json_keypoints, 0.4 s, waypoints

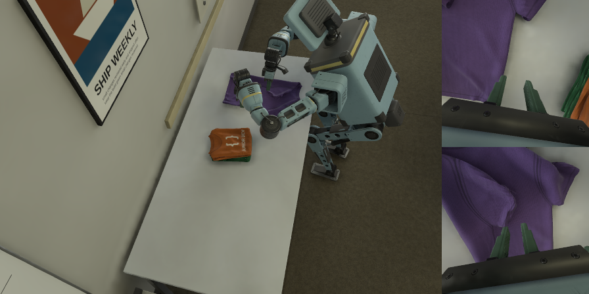R 420 190 73, 0 21 -98, -23 95 20, 24. L 501 359 82, 3 0 -100, -22 98 0, 36. Base. Camera -148 1505 1638, 33 -45 -83, -88 -47 -10
{"right": {"points": [420.1, 164.9, 190.5, 425.1, 169.0, 68.7, 415.1, 210.5, 77.5]}, "left": {"points": [497.0, 358.6, 201.5, 494.8, 386.1, 81.4, 506.9, 331.9, 81.6]}, "base": [0.0, 0.0, 0.000]}

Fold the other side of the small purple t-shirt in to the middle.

{"right": {"points": [513.1, 138.9, 197.0, 525.8, 138.3, 75.3, 514.3, 183.7, 83.2]}, "left": {"points": [393.9, 348.1, 199.2, 390.0, 375.5, 79.2, 402.1, 321.2, 79.3]}, "base": [0.0, -0.1, 0.000]}
